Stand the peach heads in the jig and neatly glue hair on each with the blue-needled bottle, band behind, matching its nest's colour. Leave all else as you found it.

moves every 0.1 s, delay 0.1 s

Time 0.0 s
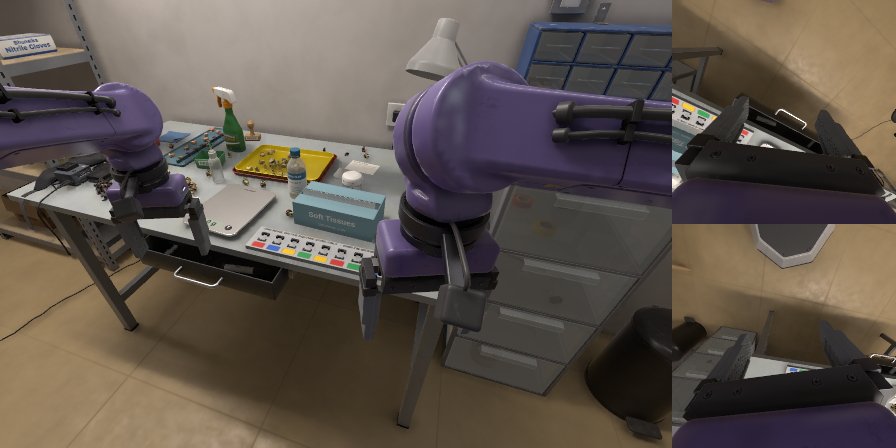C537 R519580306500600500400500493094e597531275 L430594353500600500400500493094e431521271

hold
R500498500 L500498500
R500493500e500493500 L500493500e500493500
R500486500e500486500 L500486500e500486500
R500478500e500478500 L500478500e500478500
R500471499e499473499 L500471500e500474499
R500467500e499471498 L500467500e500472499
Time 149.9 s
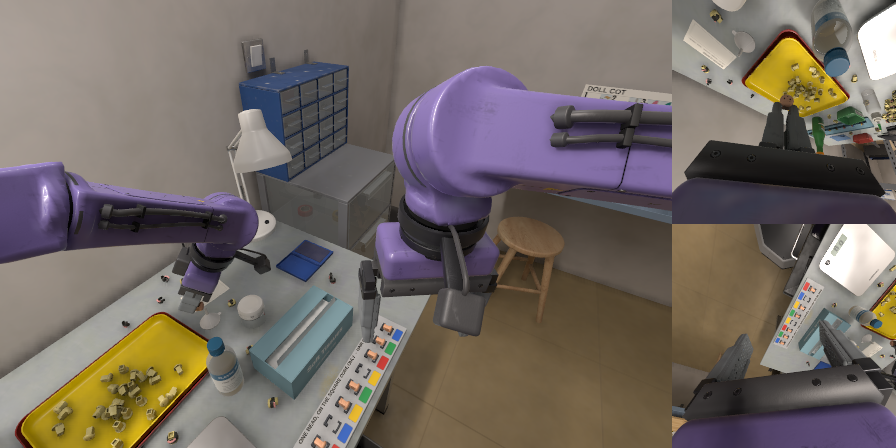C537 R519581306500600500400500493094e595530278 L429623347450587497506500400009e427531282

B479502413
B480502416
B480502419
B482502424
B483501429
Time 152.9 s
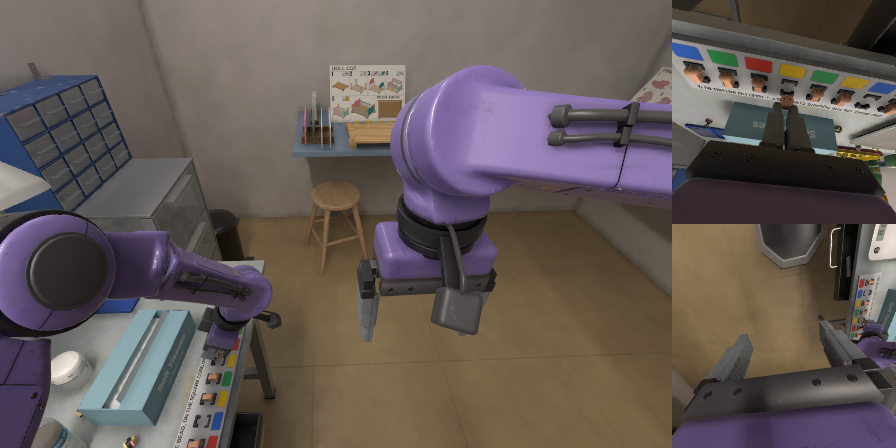C537 R519581306500600500400500493094e596530274 L430660346450587498503500400009e438548296

hold
hold
L499504500
L499507500500500499500
L499510500
L500509500
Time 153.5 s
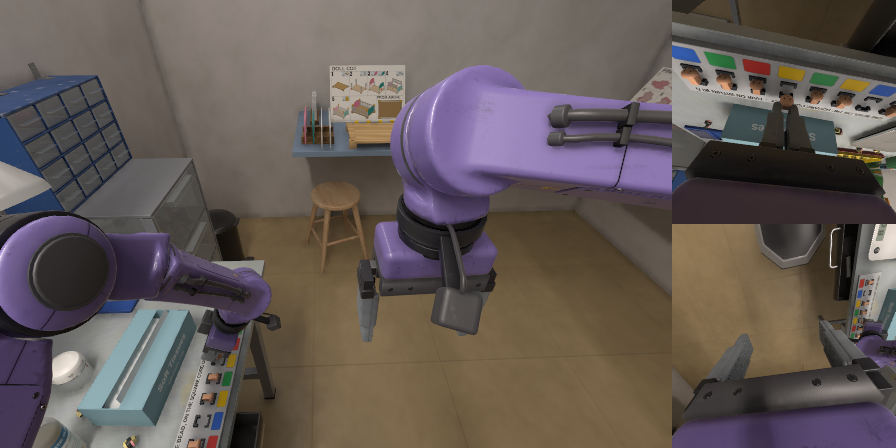C537 R519581306500600500400500493094e596530274 L430661346451587499503500400009e438549297

L500509500
L500507500
L500506500
L500504500
hold
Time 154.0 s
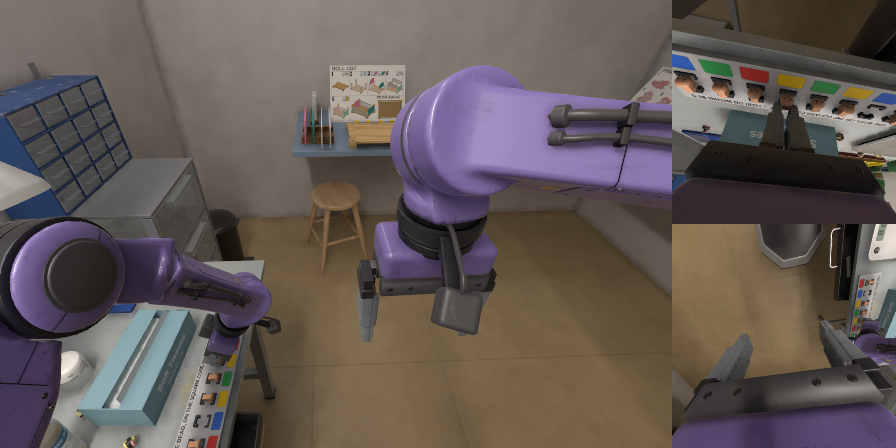C537 R519581306500600500400500493094e596530274 L430665346451587499503500400009e438551298

hold
hold
L500500500500501500511
hold
hold
hold
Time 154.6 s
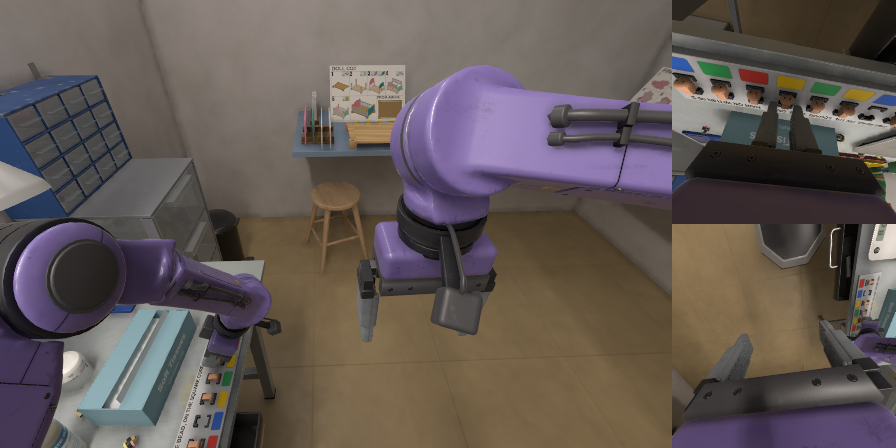C537 R519581306500600500400500493094e596530274 L430665346451587499502500400020e438551298

L500499500
L500491500
L499482499e493488494
L494474499
L487469498
L473459497
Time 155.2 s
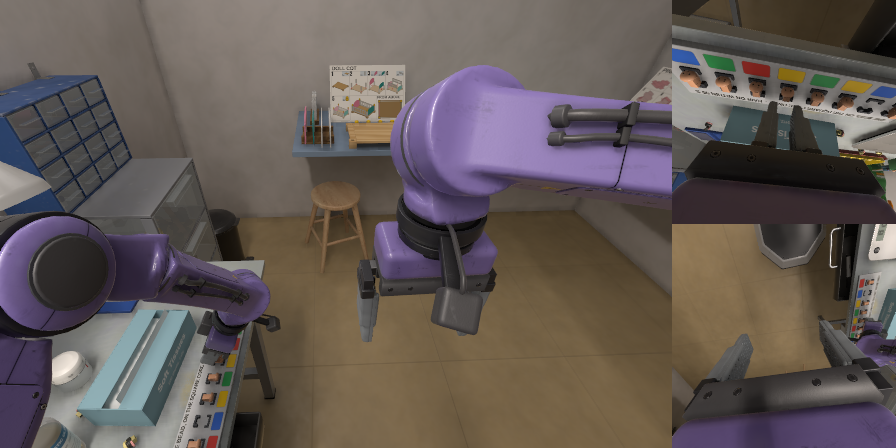C537 R519581306500600500400500493094e596530274 L430661346451587499502500400020e437548296

L460451495500501499500e467465474
L444452494499505497500e452465468
L433460493499510495500e439471464
L425470492499514493500e433480461
L423475491499516492500e430488457
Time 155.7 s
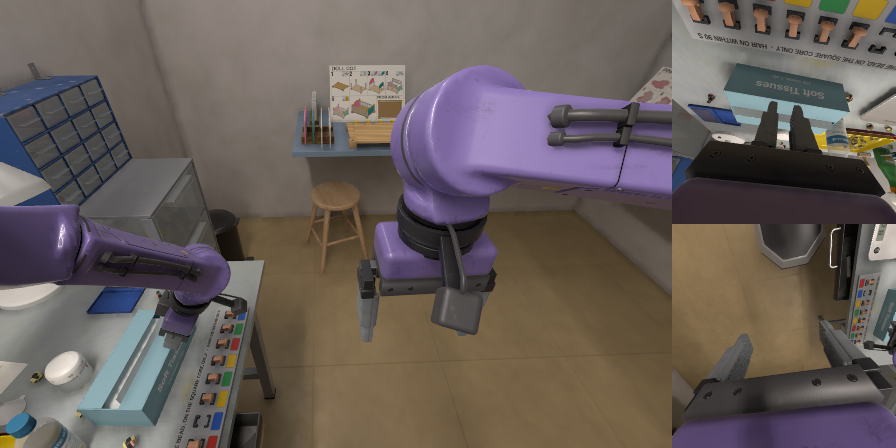C537 R519581306500600500400500493094e596530274 L414644344453588501498500400020e423536287

L422477491499516492500e430495453
L422476491498516493500e431503451
L421476490498516493500e435511450
L421476490498516493500e440518451
L421477490498515494500e448522454
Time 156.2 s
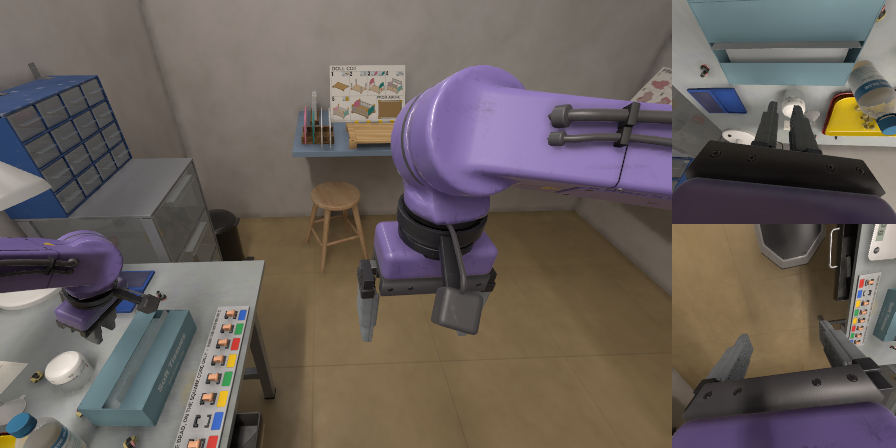C537 R519581306500600500400500493094e596530274 L383634341464593509476500403020e396534269

L423477491498513495500e458524461
L434481492498509497500e470521472
L448485493
L468490496
L484494498
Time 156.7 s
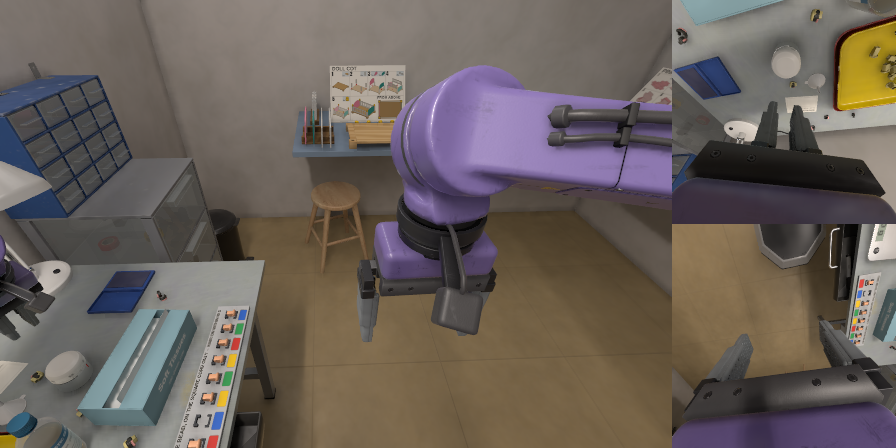C537 R519581306500600500400500493094e597530274 L356626338473596512461500408020e380543254

hold
hold
hold
hold
B500500502
B502500508
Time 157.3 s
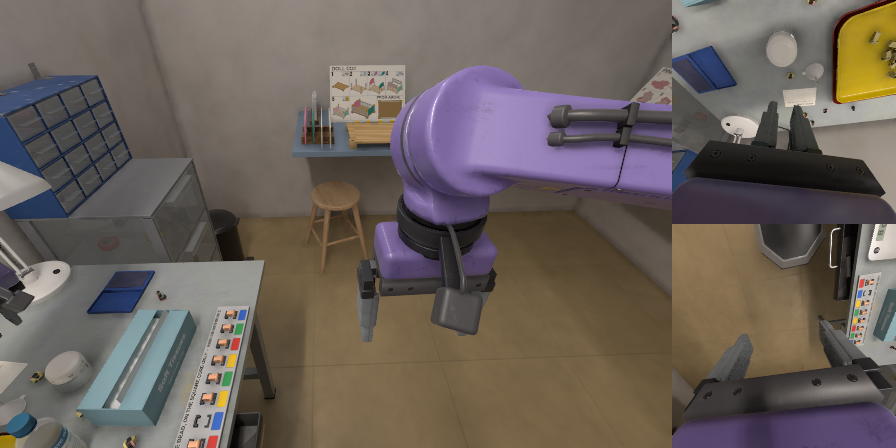C537 R519581306500600500400500493094e596530274 L351625337473595511461500408020e379543253

B504500517
B507500527
L499501500 B509500536
L498501499 B511500545
R499500500 B513501553
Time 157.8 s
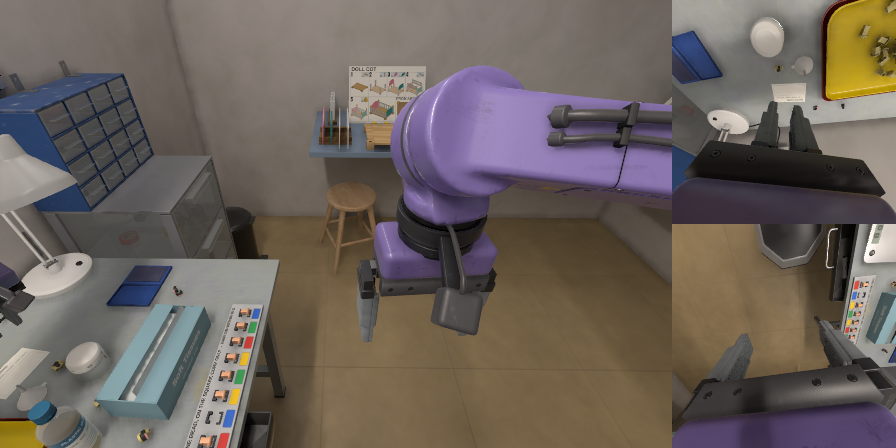C537 R519581306500600500400500493094e596530274 L351624337472595511461500408020e378543253

R499500500 B515501561
L499500499 B517501567
B518501572
B519501578
R499500500 B520502583
